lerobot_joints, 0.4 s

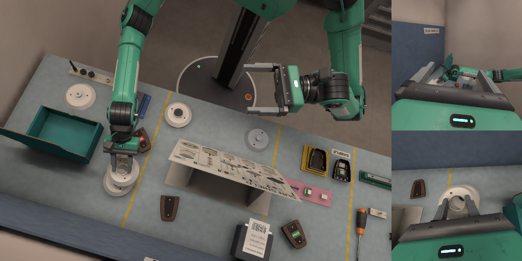R joints 49 9 -45 60 -146 50 5, 834 -39 104, 62 34 -71, 47 -88 -1, 41. L joints 24 42 -2 131 -94 53 -16, 527 185 476, 54 -84 -7, -84 -54 -7, 110. Torso joints 777. Base. Camera 883 186 1030, -32 -9 -94, -54 84 11
{"right_j1.pos": 49.3, "right_j2.pos": 8.6, "right_j3.pos": -44.6, "right_j4.pos": 60.2, "right_j5.pos": -146.0, "right_j6.pos": 50.4, "right_j7.pos": 5.2, "right_grip.pos": 38, "left_j1.pos": 24.5, "left_j2.pos": 42.4, "left_j3.pos": -2.0, "left_j4.pos": 131.2, "left_j5.pos": -94.3, "left_j6.pos": 52.9, "left_j7.pos": -15.6, "left_grip.pos": 100, "t1.pos": 776.5, "forward.pos": 0.0, "left.pos": 0.0, "turn_left.pos": 0.0}

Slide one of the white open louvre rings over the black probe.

{"right_j1.pos": 43.5, "right_j2.pos": 13.1, "right_j3.pos": -45.1, "right_j4.pos": 75.3, "right_j5.pos": -150.0, "right_j6.pos": 56.2, "right_j7.pos": 12.2, "right_grip.pos": 29, "left_j1.pos": 24.5, "left_j2.pos": 42.3, "left_j3.pos": -2.0, "left_j4.pos": 131.1, "left_j5.pos": -94.2, "left_j6.pos": 52.9, "left_j7.pos": -15.7, "left_grip.pos": 100, "t1.pos": 776.6, "forward.pos": 0.0, "left.pos": 0.0, "turn_left.pos": 0.0}
